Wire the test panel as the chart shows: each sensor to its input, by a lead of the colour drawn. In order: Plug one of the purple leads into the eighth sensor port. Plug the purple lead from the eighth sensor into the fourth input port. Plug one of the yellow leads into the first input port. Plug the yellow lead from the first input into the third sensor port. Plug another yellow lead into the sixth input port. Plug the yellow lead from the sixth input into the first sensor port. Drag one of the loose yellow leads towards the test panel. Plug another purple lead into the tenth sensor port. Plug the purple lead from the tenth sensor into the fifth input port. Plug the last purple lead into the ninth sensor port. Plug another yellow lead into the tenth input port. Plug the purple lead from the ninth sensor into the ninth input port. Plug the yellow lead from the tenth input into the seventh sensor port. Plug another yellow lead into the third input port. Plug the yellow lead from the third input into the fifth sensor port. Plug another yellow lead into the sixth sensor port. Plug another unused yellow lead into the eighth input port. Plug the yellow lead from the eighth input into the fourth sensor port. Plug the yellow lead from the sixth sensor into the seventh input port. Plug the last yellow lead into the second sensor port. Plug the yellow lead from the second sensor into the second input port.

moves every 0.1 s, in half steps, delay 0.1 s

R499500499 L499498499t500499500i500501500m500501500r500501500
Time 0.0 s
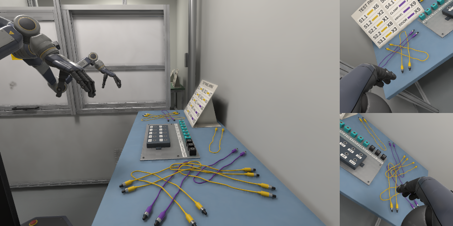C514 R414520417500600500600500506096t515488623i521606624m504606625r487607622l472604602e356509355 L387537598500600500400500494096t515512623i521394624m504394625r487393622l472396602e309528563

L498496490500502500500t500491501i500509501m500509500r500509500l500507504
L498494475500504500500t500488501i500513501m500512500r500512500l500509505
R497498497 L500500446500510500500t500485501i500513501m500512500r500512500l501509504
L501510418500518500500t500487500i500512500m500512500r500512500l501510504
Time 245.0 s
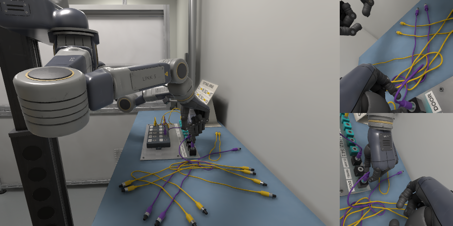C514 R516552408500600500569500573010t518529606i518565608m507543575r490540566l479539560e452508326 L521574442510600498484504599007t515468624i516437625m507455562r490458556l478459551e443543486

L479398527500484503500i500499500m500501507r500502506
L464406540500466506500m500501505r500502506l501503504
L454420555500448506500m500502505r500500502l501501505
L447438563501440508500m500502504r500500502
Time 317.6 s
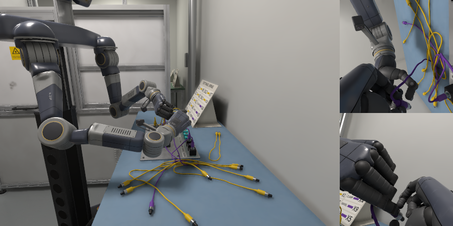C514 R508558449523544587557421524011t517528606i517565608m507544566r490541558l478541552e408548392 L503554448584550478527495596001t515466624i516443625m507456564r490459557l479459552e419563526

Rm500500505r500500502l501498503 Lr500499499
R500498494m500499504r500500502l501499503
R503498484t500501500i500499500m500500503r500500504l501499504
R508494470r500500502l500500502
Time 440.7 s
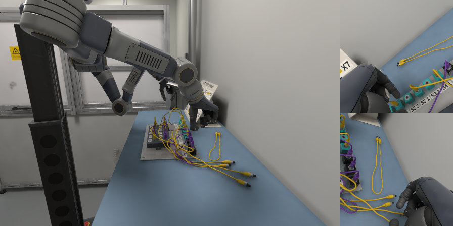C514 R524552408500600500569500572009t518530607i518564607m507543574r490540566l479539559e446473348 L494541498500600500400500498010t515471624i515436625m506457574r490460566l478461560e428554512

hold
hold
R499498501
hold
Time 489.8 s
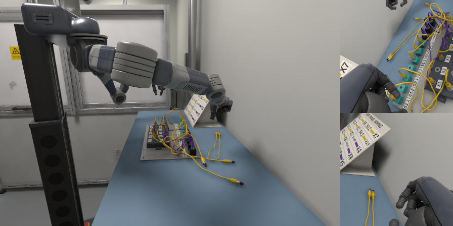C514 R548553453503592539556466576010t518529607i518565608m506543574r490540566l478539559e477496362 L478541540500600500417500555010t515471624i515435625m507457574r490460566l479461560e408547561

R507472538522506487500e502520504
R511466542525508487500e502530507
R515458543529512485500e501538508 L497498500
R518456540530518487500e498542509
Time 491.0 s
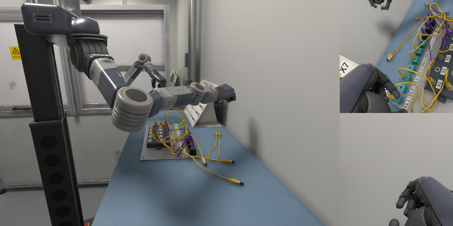C514 R561540466542568560577439516010t518529607i518565608m506543574r490540566l478539559e473523369 L478541540500600500417500555010t515471624i515435625m507457574r490460566l479461560e408547561

R493546427472522526500e471536506
R495532400465516522500e468520493
R490524390462510519500e469510486
R477520394462502519500e469508486
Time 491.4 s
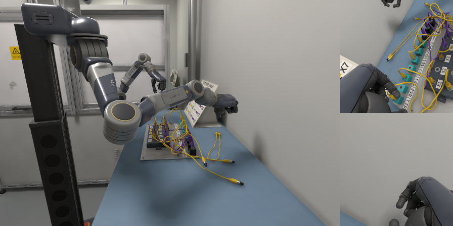C514 R560551448535586537590458514010t518530607i518565608m506543574r490540566l478539559e465532370 L478541540500600500417500555010t515471624i515435625m507457574r490460566l479461560e408547561

R464516404465494522500e471508488
R454512416467486522500e472508489
R446508428471478520500e471506490
R441504437477474520500e473506492
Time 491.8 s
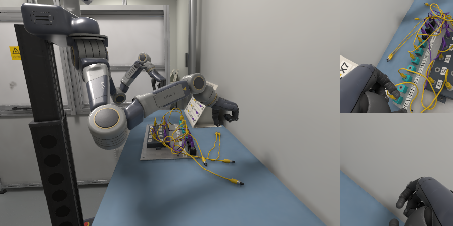C514 R551555427519597515593478528010t518530607i518565608m506543574r490540566l478539559e458535367 L478541540500600500417500555010t515471624i515435625m507457574r490460566l479461560e408547561

R440498447481472518500e477506493
R441496455485470514500e478504494
R445492462488468511500e480504496
R447490469491468508500e484502497
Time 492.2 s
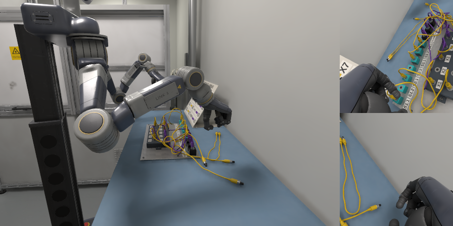C514 R539555416506600506588492547010t518530607i518565608m506543574r490540566l478539559e451537365 L478541540500600500417500555010t515471624i515435625m507457574r490460566l479461560e408547561

R453490475493472507500e487502497
R459490480495476506500e490502496
R466490484497478503500e491500498
R474492487499482501500e493500499
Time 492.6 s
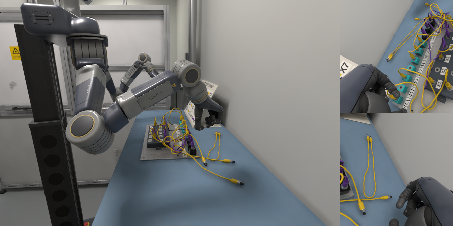C514 R528553410500600501574499567010t518530607i518565608m506543574r490540566l478539559e447538365 L478541540500600500417500555010t515471624i515435625m507457574r490460566l479461560e408547561

R483494493499488501500e497500500
R490496496
hold
hold
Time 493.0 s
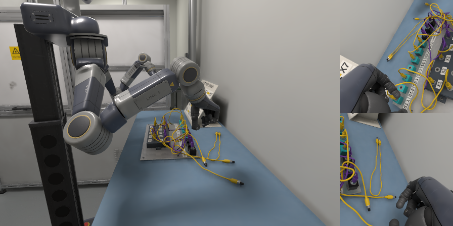C514 R525552408500600500569500572010t518530607i518565608m506543574r490540566l478539559e445538365 L478541540500600500417500555010t515471624i515435625m507457574r490460566l479461560e408547561

hold
hold
R500508506499506499500
R504516511499516499500
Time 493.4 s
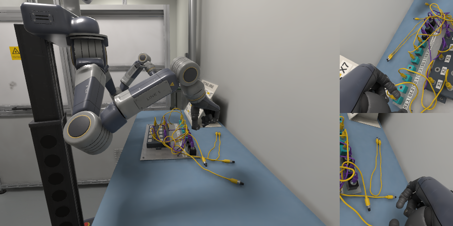C514 R525552408500600500569500572010t518530607i518565608m506543574r490540566l478539559e445538365 L478541540500600500417500555010t515471624i515435625m507457574r490460566l479461560e408547561

R507526519500534500500
R512538526500548500500
R513548530499558499500
R515556532499564499500
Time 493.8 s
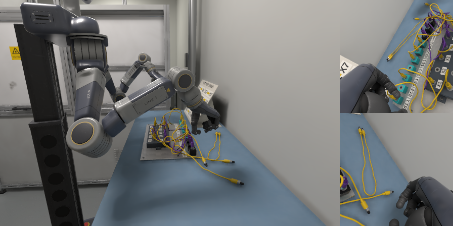C514 R527560413500600500587500549010t518530607i518565608m506543574r490540566l478539559e444543370 L478541540500600500417500555010t515471624i515435625m507457574r490460566l479461560e408547561

R515562529499560499500e492542554
R513566528499552499500e492536552
R508564521499536499500e487530545
R504558514499520499500e484522536
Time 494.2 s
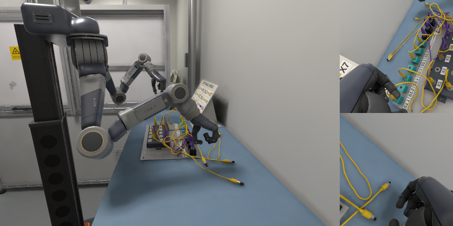C514 R531574419500600500600500509010t518530607i518565608m506543574r490540566l478539559e441552382 L478541540500600500417500555010t515471624i515435625m507457574r490460566l479461560e408547561

R502544507
R499530501
R499514499
hold
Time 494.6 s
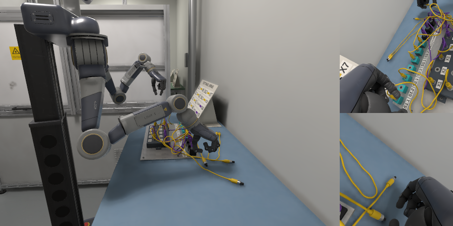C514 R531583421500600499600500503010t518530607i518565608m506543574r490540566l478539559e438556387 L478541540500600500417500555010t515471624i515435625m507457574r490460566l479461560e408547561

hold
hold
hold
hold
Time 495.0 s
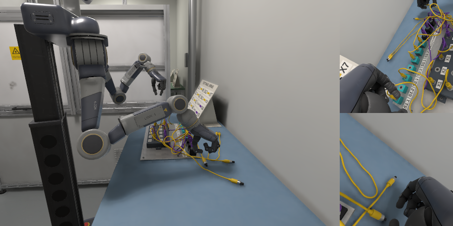C514 R531583421500600499600500503010t518530607i518565608m506543574r490540566l478539559e438556388 L478541540500600500417500555010t515471624i515435625m507457574r490460566l479461560e408547561

R497500497
hold
hold
hold
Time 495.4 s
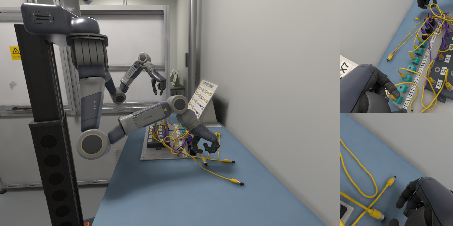C514 R531583420500600499600500503010t518530607i518565608m506543574r490540566l478539559e438556388 L478541540500600500417500555010t515471624i515435625m507457574r490460566l479461560e408547561

hold
hold
hold
hold
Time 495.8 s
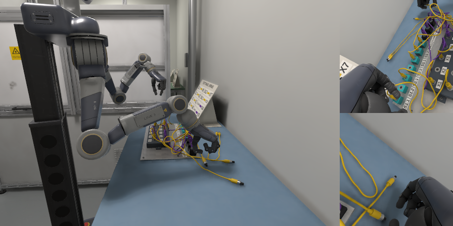C514 R531583420500600499600500503010t518530607i518565608m506543574r490540566l478539559e438556388 L478541540500600500417500555010t515471624i515435625m507457574r490460566l479461560e408547561

hold
hold
hold
hold
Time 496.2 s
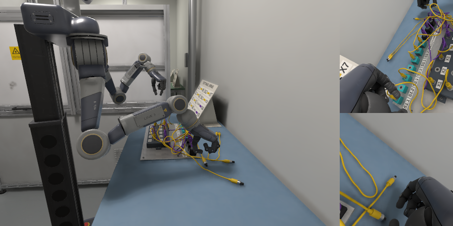C514 R531583420500600499600500503010t518530607i518565608m506543574r490540566l478539559e438556388 L478541540500600500417500555010t515471624i515435625m507457574r490460566l479461560e408547561

hold
hold
hold
hold
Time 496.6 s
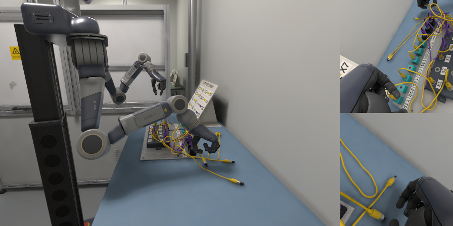C514 R531583420500600499600500503010t518530607i518565608m506543574r490540566l478539559e438556388 L478541540500600500417500555010t515471624i515435625m507457574r490460566l479461560e408547561

hold
hold
hold
hold
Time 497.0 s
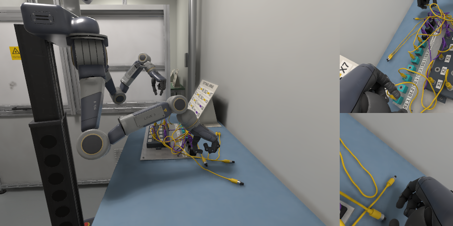C514 R531583420500600499600500503010t518530607i518565608m506543574r490540566l478539559e438556388 L478541540500600500417500555010t515471624i515435625m507457574r490460566l479461560e408547561

hold
hold
hold
hold
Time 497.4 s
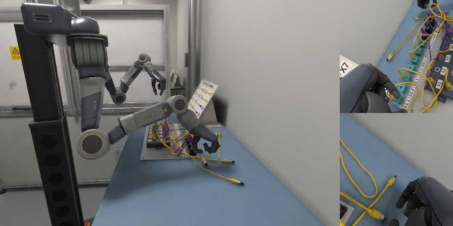C514 R531583420500600499600500503010t518530607i518565608m506543574r490540566l478539559e438556388 L478541540500600500417500555010t515471624i515435625m507457574r490460566l479461560e408547561

hold
hold
hold
hold
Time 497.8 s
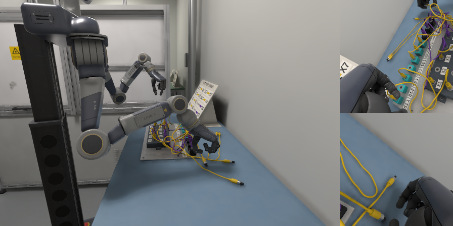C514 R531583420500600499600500503010t518530607i518565608m506543574r490540566l478539559e438556388 L478541540500600500417500555010t515471624i515435625m507457574r490460566l479461560e408547561

hold
hold
hold
hold
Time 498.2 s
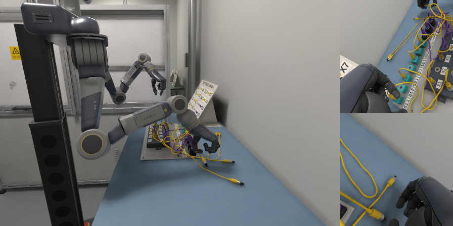C514 R531583420500600499600500503010t518530607i518565608m506543574r490540566l478539559e438556388 L478541540500600500417500555010t515471624i515435625m507457574r490460566l479461560e408547561

hold
hold
R500498506501486499500
R502500513503472500500
